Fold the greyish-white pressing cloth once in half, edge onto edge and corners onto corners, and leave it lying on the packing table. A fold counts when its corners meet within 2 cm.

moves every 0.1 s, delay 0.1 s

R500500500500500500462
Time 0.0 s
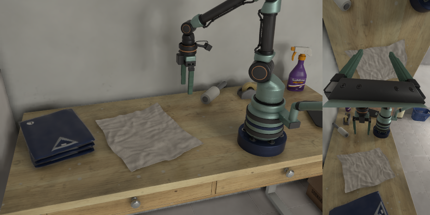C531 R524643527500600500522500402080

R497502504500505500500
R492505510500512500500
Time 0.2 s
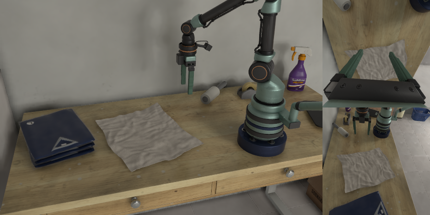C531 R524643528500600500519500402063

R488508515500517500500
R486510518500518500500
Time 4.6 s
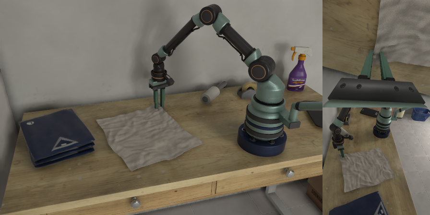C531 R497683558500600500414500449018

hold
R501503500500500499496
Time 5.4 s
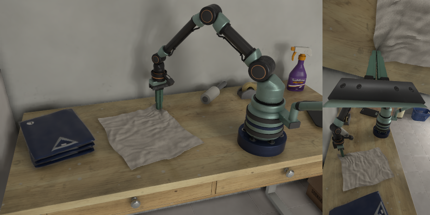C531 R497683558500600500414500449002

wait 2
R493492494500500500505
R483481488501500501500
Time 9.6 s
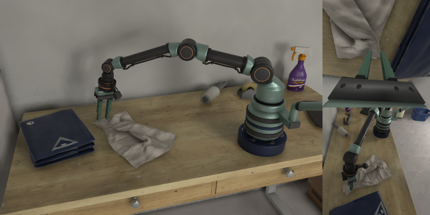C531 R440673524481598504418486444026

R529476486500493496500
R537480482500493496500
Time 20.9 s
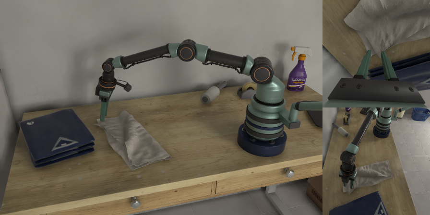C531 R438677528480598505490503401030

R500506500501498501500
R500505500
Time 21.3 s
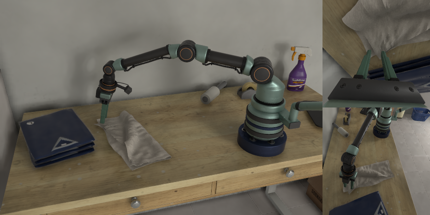C531 R438679528478597505493504400030

R499505500500499500500
R499505500
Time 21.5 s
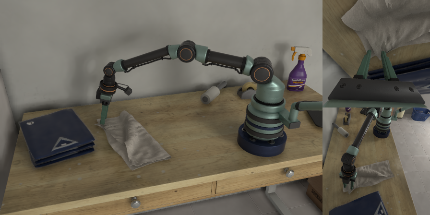C531 R438680528478597505494504400030

R500506500
R501506500
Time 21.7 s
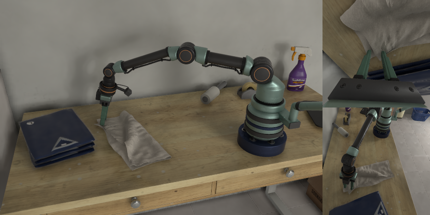C531 R438682528478597505494504400030

R500506500
R500506500
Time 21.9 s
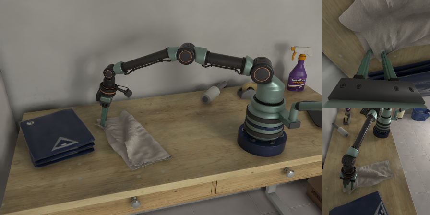C531 R438682528478597505494504400030

R501500500
hold
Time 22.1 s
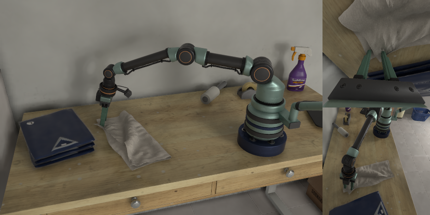C531 R438682528478597505494504400030

hold
hold
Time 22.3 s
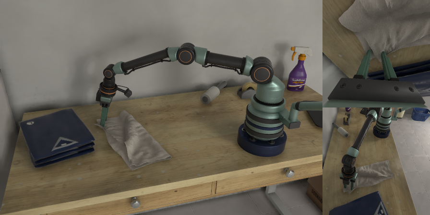C531 R438682528478597505494504400030

hold
hold
R500502500
R500503500500500500495
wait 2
R501503501500500500495
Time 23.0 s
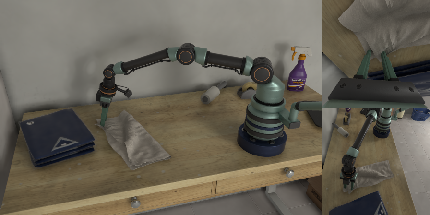C531 R438682528478597505494504400025

R501502501500500500495
hold
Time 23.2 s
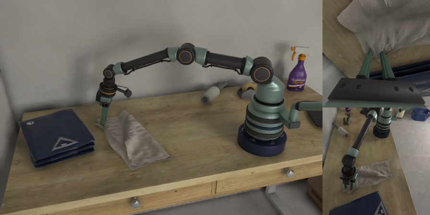C531 R438682528478597505494504400021

R501502501500500500495
hold
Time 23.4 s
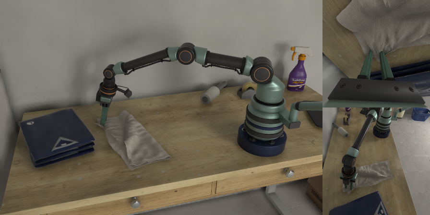C531 R438682528478597505494504400016

R500502501500500500495
hold
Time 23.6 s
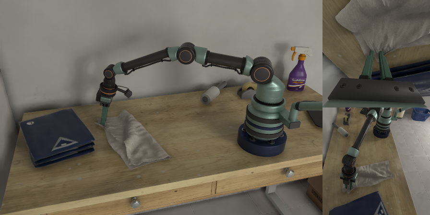C531 R438682528478597505494504400011

R501502501500500500497
hold
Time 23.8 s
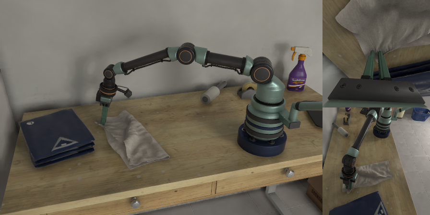C531 R438682528478597505494504400006

R500502501500500500497
hold
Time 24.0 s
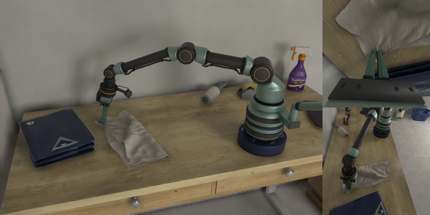C531 R438682528478597505494504400002

hold
hold
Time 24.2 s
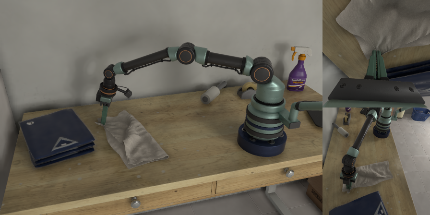C531 R438682528478597505494504400002

R501494503500501500500
R502487505499504500505
R502487509499508500500
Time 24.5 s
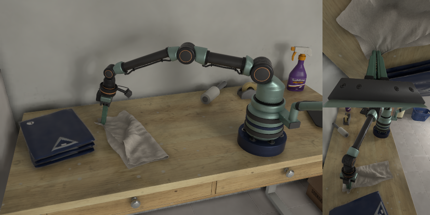C531 R438680529478597505493504400002

R502493513498510500500
R502500513499509500500
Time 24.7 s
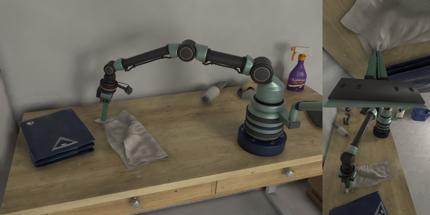C531 R438678531478597506486502401002

R502507509499507500500
R501506505
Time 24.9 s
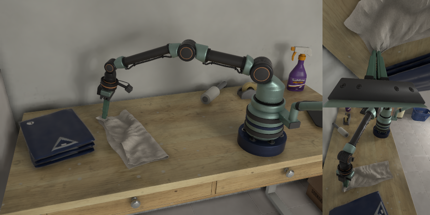C531 R439679533479597506480501402002

hold
hold
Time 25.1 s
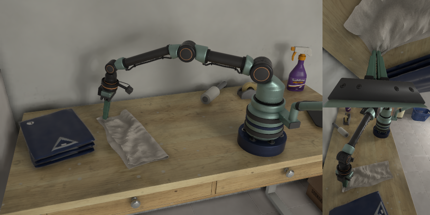C531 R439680534478597506478501403002

hold
R499500497
R499500494500500501528
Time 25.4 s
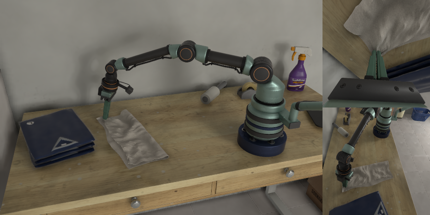C531 R439680534478597506478501403002

R499500495
hold
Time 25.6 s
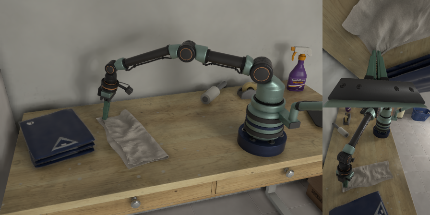C531 R439680533478597506478501403022

hold
R501498500
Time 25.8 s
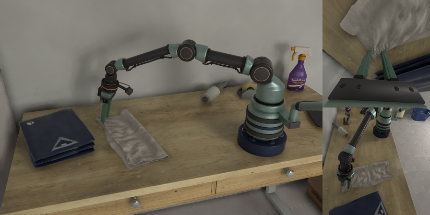C531 R439680532478597506478501403030

R502491499
R503482499500501500514
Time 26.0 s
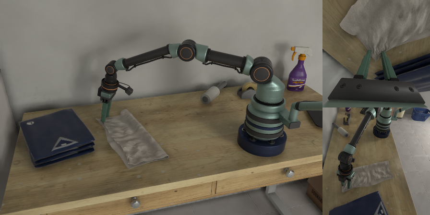C531 R439679532478597506478501403030

R505473496498507500500
R507466493497513499500
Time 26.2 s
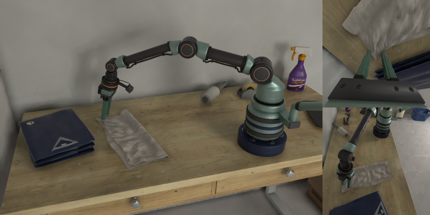C531 R440674532478597506476500403041

R508464489496515497500
R509469487496514496500
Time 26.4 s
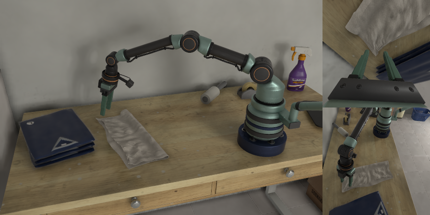C531 R441666530479598505465498406044

R505482491497509497500
R502495497
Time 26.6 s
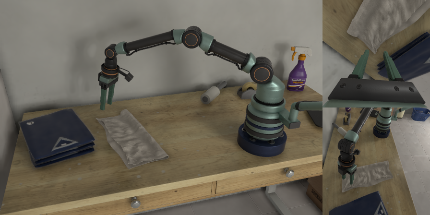C531 R443660527482598504456496410044

hold
R500500500
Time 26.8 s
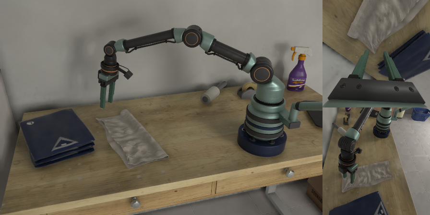C531 R443660527483598504455496411044

R501501498500501499495
R506507491498508498500
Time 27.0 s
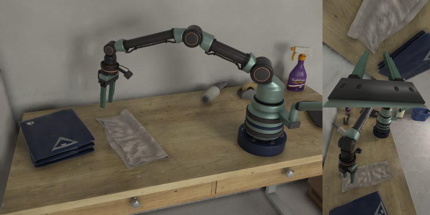C531 R443660527483599504455496411042

R512514483497514497500
R515518480497516496495
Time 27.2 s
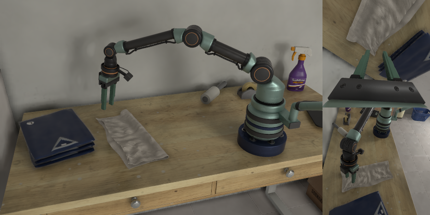C531 R446663523486599503446495416039

R516521480497517496500
R515522480497517496495
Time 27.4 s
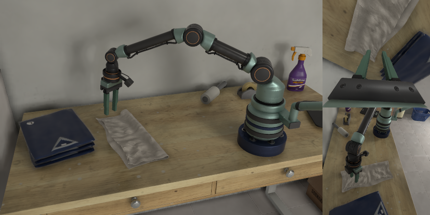C531 R449668519489599502435494424034

R515522480497517496500
R515523480498517495495
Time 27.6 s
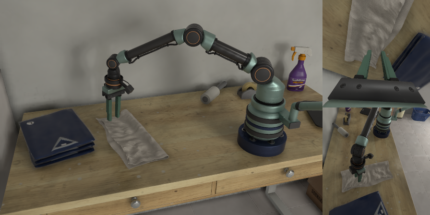C531 R453673514492600501425495433029

R514521480498517495500
R514519478499518495495
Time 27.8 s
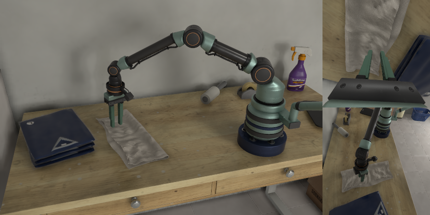C531 R455677510496600501417497444024

R513516476499516496500
R513509475500510497495
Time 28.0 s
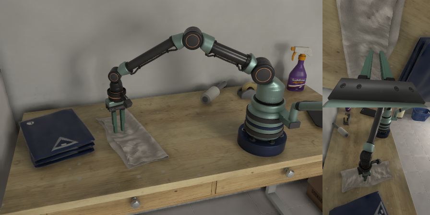C531 R458681504499600500411500455019

R512502474
R512500474500500500496
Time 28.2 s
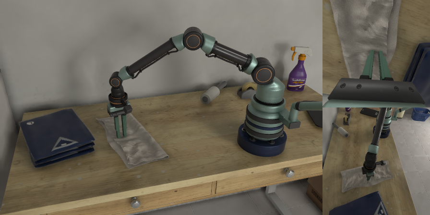C531 R461682499501600500409501458014

R512500474
R512500474500500500497
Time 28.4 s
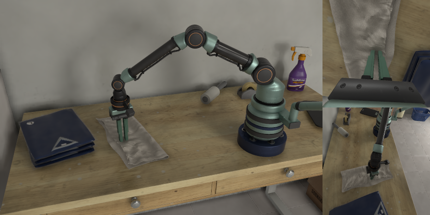C531 R464682493500600500410500457010

R511500474
R510499474500500500497
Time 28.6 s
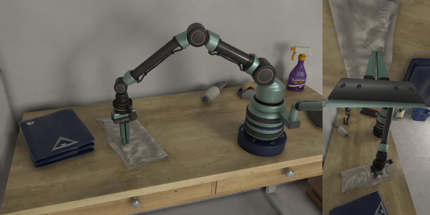C531 R466682487500600500409500458003

R510499474
R510500473
